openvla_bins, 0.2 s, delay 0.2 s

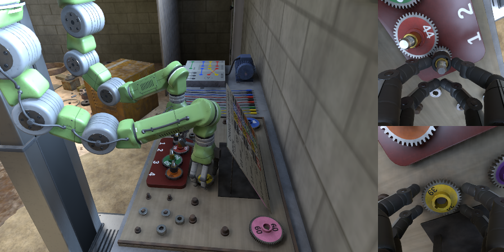R 55 175 891, 4 85 52, 45 -48 75, 59, tips 18 -37 146, 18 38 147, -18 37 146, -18 -37 147. L -39 29 1063, 3 85 53, -83 -27 49, 26, tips 19 21 146, 18 -20 147, -18 -8 147, -18 6 147. Base. Camera 656, -4 -85 -53

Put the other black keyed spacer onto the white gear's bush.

128 128 128 128 128 128 116 128 130 128 128 127 128 128 127 128 128 129 128 128 128 128 128 128 128 91 128 133 129 128 123 128 128 118 128 128 140 128 128 128 128
